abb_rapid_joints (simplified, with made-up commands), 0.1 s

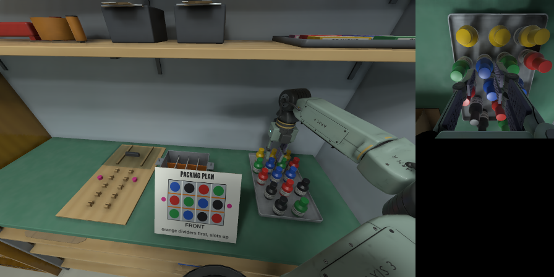R joints 71 108 -87 89 -72 93 20, 721 -220 103, 0 0 -100, 0 -100 0, 33. Torso joints 603. Base. Camera 242 9 527, 80 9 -60, 11 -99 0
MoveAbsJ [70.7,108.3,-86.6,89.5,-71.8,93.4,20.1], v10, fine, tool0;
g_MoveTo 33.0;
Set_torso [602.6];
Set_base [0.0,0.0,0.0];

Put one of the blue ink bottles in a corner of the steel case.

MoveAbsJ [70.8,107.6,-87.3,90.2,-72.5,92.6,20.4], v60, fine, tool0;
Set_base [0.0,0.2,0.0];
